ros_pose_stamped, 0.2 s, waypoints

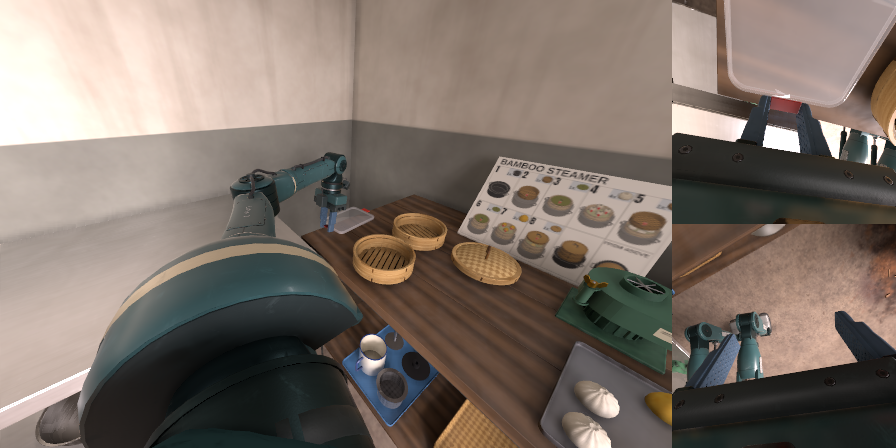R 356 -385 175, 0 0 -100, 0 -100 0, 110. L 316 690 68, -16 -5 -99, 27 -96 1, 31. Base. Head 65 30. Camera 67 82 454, 36 79 -50, 91 -42 0
right_pose: {position: {x: 0.3556, y: -0.3853, z: 0.1748}, orientation: {x: -1.000, y: 0.000, z: 0.000, w: 0.000}}
right_gripper: {position: 0.1100}
left_pose: {position: {x: 0.3161, y: 0.6901, z: 0.0677}, orientation: {x: 0.987, y: 0.137, z: -0.082, w: 0.015}}
left_gripper: {position: 0.0308}
base: {forward: 0.0000, left: 0.0000, turn_left: 0.000}
head: {pan: 1.136, tilt: 0.524}

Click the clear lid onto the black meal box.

left_pose: {position: {x: 0.3161, y: 0.6901, z: 0.0936}, orientation: {x: 0.987, y: 0.137, z: -0.083, w: 0.015}}
left_gripper: {position: 0.0220}
